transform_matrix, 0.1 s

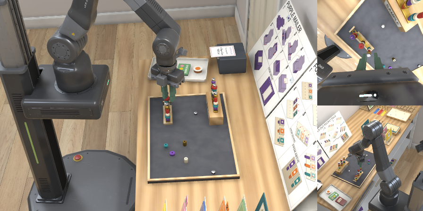R 435 -133 126, 0 0 -100, 87 -50 0, 21. Camera 597 -1517 1244, -11 76 -64, 99 9 -6
matrix: 0.502 0.865 -0.001 0.435 0.865 -0.502 0.003 -0.133 0.002 -0.003 -1.000 0.126; gripper: 0.021

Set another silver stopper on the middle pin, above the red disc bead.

matrix: 0.502 0.865 -0.003 0.464 0.865 -0.502 0.004 -0.121 0.001 -0.005 -1.000 0.110
